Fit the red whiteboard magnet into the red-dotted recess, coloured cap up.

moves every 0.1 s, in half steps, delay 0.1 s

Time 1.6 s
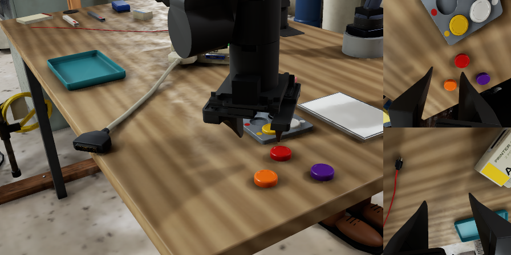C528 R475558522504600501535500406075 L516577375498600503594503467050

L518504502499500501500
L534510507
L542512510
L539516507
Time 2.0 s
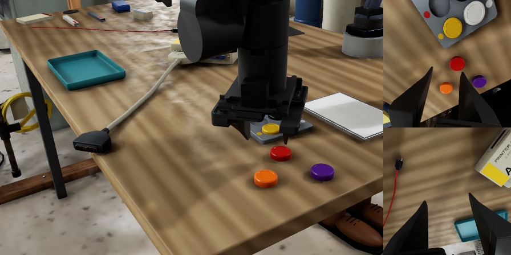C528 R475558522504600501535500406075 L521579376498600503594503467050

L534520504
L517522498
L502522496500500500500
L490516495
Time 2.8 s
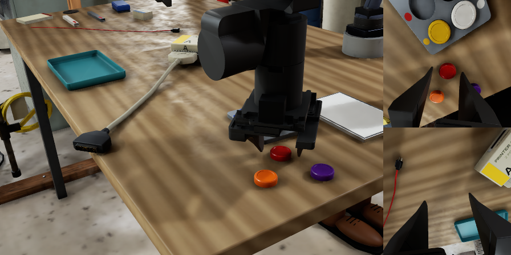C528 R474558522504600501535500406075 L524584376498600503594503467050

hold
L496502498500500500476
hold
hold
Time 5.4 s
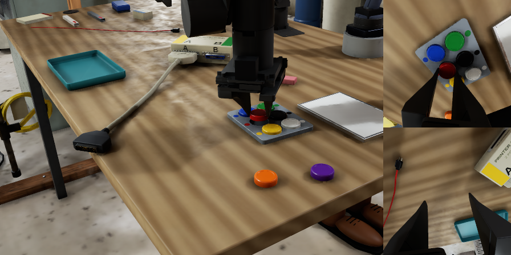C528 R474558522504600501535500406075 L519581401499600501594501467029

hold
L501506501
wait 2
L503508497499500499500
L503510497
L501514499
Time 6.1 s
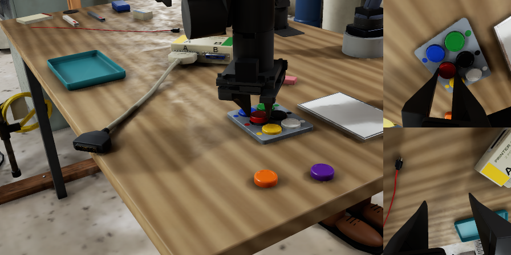C528 R475558522504600501535500406075 L519582401499600501594501467029

L500516500
L501516501
L503514500
hold
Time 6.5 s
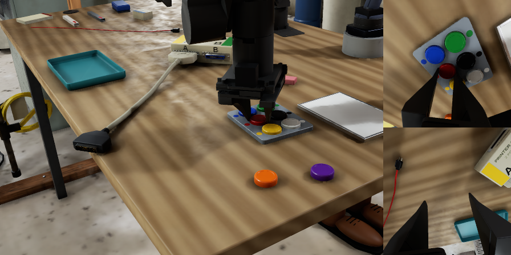C528 R475558522504600501535500406075 L519583401499600501594501467029

hold
L501502499
L500496500500500500510
L499494501500500500505
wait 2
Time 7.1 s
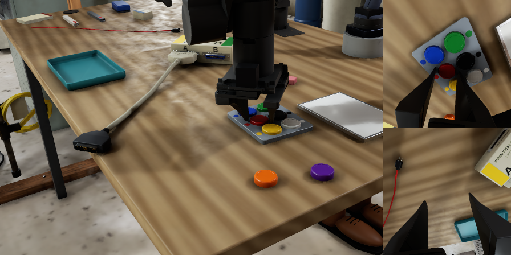C528 R475558522504600501535500406075 L520583401499600501594501467034

L496494498500500503504
L496482498
L496466501
L496442501
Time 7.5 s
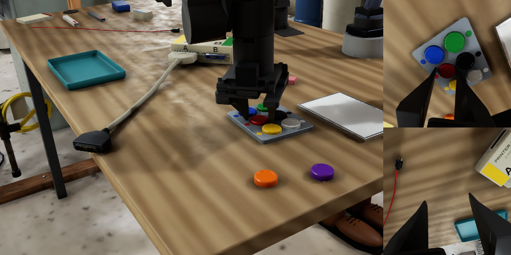C528 R475558522504600501535500406075 L519582401499600501594501467038

L496426498500500503537
L499416499
L499420499
L500444500
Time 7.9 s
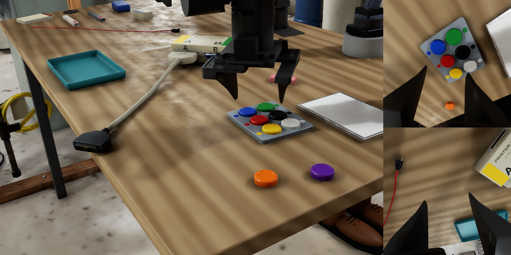C528 R474558522504600501535500406075 L519570400498600501594502467075

L500470500
hold
hold
hold
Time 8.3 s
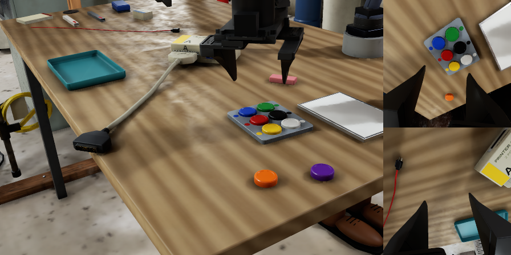C528 R475558522504600501535500406075 L519566401500600500594500466075

hold
hold
hold
hold
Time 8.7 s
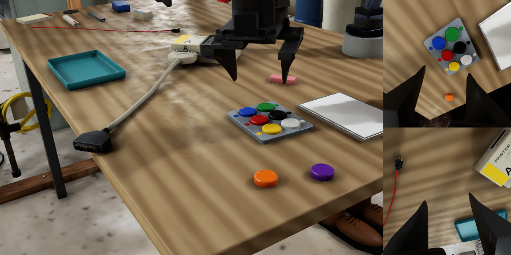C528 R475558522504600501535500406075 L519566401499600501594501467075

hold
hold
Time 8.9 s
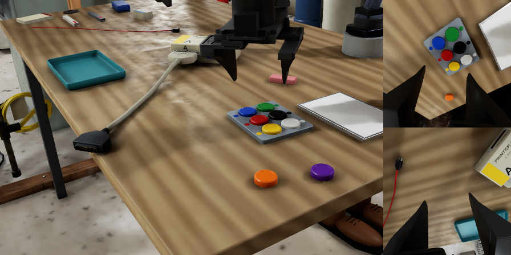C528 R475558522504600501535500406075 L519566401499600501594501467075

hold
hold
hold
hold
hold
hold
hold
hold
hold
hold
hold
hold
hold
hold
hold
hold
hold
hold
hold
hold
hold
hold
hold
hold
hold
hold
hold
hold
hold
hold
hold
hold
hold
hold
hold
hold
hold
hold
hold
hold
hold
L500492500
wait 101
done
